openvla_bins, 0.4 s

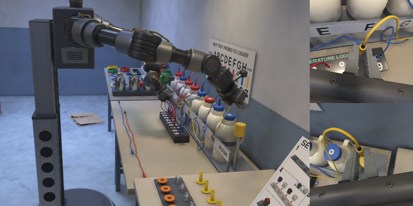R 359 12 1263, 57 51 65, 59 30 -75, 11. L 128 17 1678, 71 70 8, -18 29 -94, 11. Base. Camera 1460, 5 -95 -31

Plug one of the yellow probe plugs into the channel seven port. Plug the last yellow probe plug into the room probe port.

129 152 136 128 128 128 1 127 178 145 128 128 128 0 128 128 128
